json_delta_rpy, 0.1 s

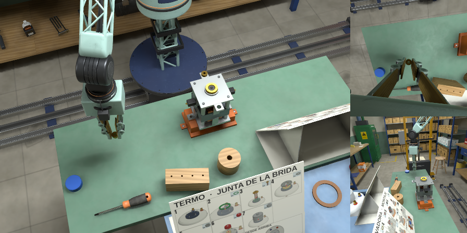R 830 -415 144, 1 -2 -100, 26 97 -1, 22. Base. Camera 1534 -377 1286, -52 14 -85, 30 95 -3

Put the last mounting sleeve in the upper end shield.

{"arm": {"position": {"x": 3.2, "y": 22.0, "z": 8.9}, "grip": 0.10}}
